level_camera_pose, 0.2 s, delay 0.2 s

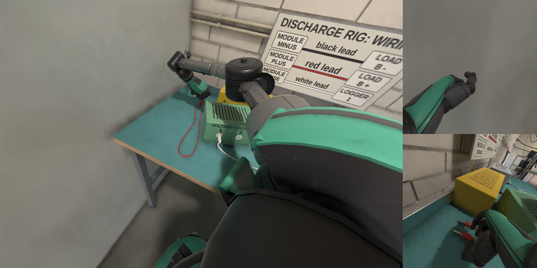R 42 361 672, 9 93 35, 97 0 -24, 14, tips 17 26 106, 18 68 107, 7 44 74, -10 40 66, -22 40 59. L -304 -339 -53, 5 -51 86, 100 3 -4, 0, tips 52 -88 73, 17 -80 125, 4 -87 125, -13 -88 121, -28 -92 108. Base. Head -52 38. Camera 406, 9 69 72, 99 -14 0
R511590418509593535597500476014t500500500i500500500m500500500r500500500l500500500 L424415237505449586600503496000t500500500i500500500m500500500r500500500l500500500 B500500500 E500500

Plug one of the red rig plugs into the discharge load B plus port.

R512595417508594534598500478014t500499500m500500499 Lt499500500r499500500l500499499
